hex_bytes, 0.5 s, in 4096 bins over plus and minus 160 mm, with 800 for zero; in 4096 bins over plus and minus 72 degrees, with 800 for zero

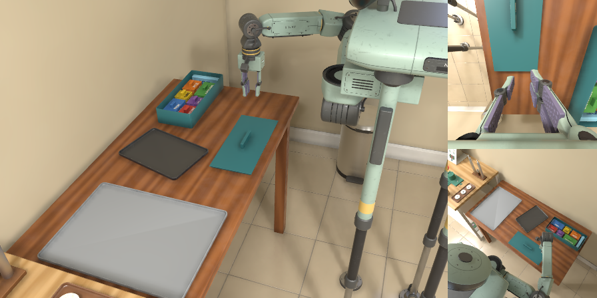R 62 825 1463, 1 100 1, -93 0 36, 30. Base. Camera 961, -3 60 80, 100 5 0

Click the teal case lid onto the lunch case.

D6671F988800800800BF2800800800
